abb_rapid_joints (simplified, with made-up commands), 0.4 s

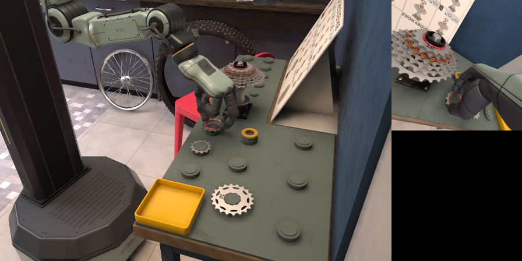R joints 1 13 92 -2 -68 2, 670 4 39, 0 -2 -100, 100 -5 0, 34, tips 19 29 149, 30 79 149, 9 86 150, -14 51 67. Torso joints 697. Camera 1033 -659 530, -44 69 -57, 85 52 -3
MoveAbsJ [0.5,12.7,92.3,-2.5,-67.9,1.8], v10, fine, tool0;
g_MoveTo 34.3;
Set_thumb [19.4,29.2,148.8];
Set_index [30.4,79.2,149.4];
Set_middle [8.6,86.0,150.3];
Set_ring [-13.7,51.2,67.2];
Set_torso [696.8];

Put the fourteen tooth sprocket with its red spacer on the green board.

MoveAbsJ [0.5,12.6,91.8,-2.6,-67.1,1.9], v10, fine, tool0;
g_MoveTo 19.8;
Set_thumb [21.0,42.6,145.9];
Set_index [29.6,75.1,148.7];
Set_middle [8.3,77.4,147.8];
Set_ring [-13.7,51.2,67.1];
